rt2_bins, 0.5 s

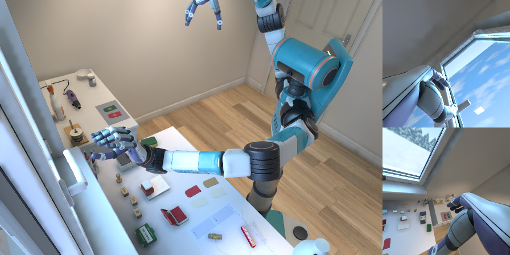R 447 59 1621, 0 0 -100, 100 0 0, 93, tips 15 -10 122, 21 103 119, 4 105 123, -13 105 119, -28 101 98. L 646 563 1470, 69 68 23, 16 16 -97, 45, tips 15 -17 122, 21 -78 123, 4 -78 123, -12 -78 120, -28 -80 107. Camera 367 976 1947, 8 -74 -66, -99 -15 5

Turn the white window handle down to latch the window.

0 128 128 128 128 128 128 0 128 128 128 128 128 128 128 128 128 128 128 128 128 128 128 150 148 126 132 124 128 164 128 123 128 128 134 128 128 133 128 128 133 128 128 133 128
